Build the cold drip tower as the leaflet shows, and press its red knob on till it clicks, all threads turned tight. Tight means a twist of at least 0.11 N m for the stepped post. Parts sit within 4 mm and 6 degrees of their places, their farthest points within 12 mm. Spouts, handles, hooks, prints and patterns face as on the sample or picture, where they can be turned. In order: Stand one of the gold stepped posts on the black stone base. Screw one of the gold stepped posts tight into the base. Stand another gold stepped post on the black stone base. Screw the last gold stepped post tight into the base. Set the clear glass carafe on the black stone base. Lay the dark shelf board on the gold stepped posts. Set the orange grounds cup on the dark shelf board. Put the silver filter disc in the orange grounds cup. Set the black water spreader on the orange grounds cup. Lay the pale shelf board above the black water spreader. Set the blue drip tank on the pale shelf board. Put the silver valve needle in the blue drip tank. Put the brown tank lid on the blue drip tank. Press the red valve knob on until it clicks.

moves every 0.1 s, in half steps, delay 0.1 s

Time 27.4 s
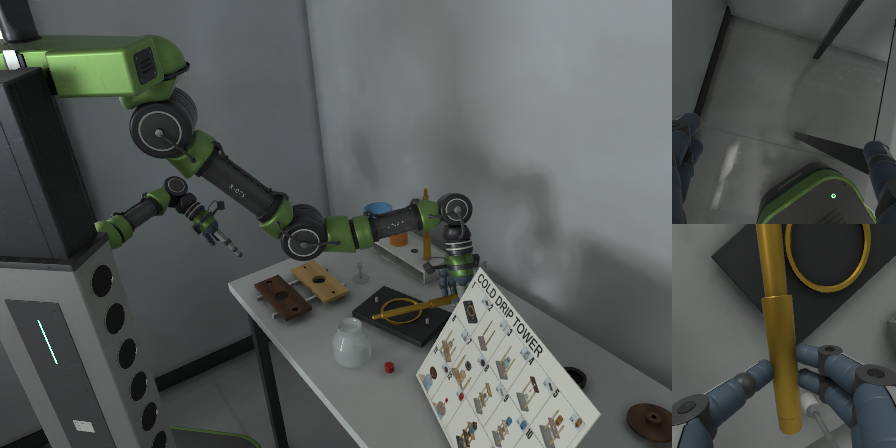C529 R550718540492596525480474594015t500484644i512516646m488516646e465661533 L390731645534591522566493425126t500575645i512426647m488426647e312679573

R487494498528542496500
R487494498527542494500
R487494498527542494500
R488494500528542496500
R488494500528542496500
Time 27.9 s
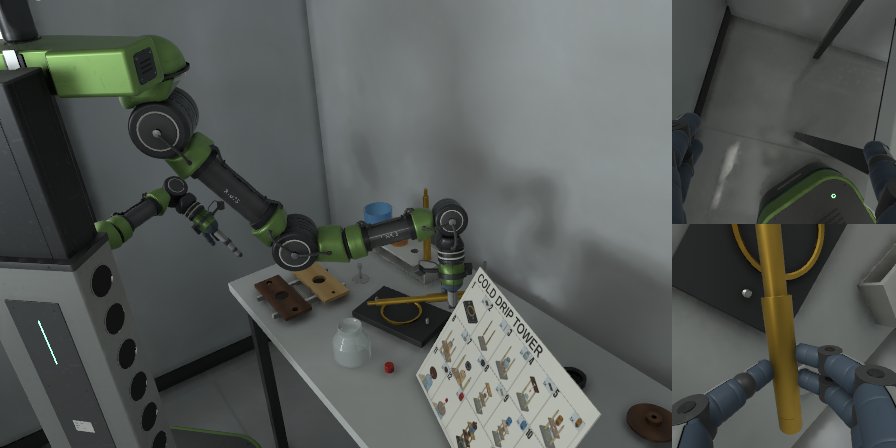C529 R549717541506590543507456590015t500484644i512516646m488516646e460665529 L390731645534591522566493425126t500575645i512426647m488426647e312679573

R488494500528542496500
R487494498528542496500
R488496500528542496500
R488494500527542494500
R488496500527542494500
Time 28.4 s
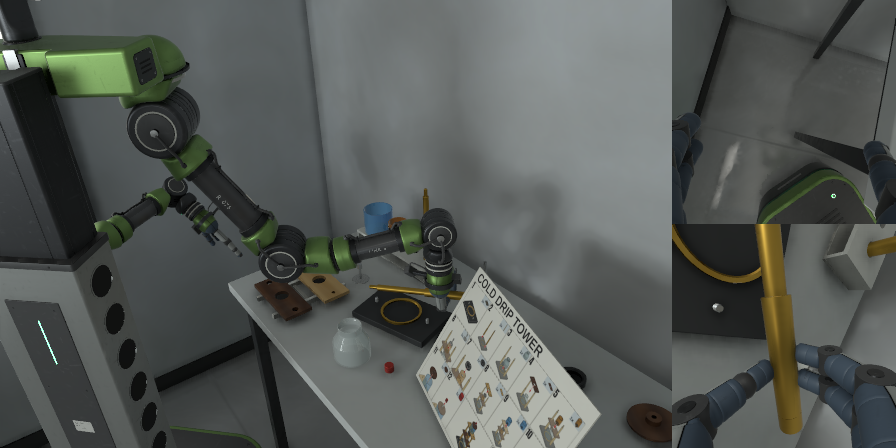C529 R547716541521581554528441576015t500484644i512516646m488516646e453670526 L390731645534591522566493425126t500575645i512426647m488426647e312679573

R488494500527542494500
R488496500528542496500
R488496502528542496500
R488496502528542496500
R488494502527542494500
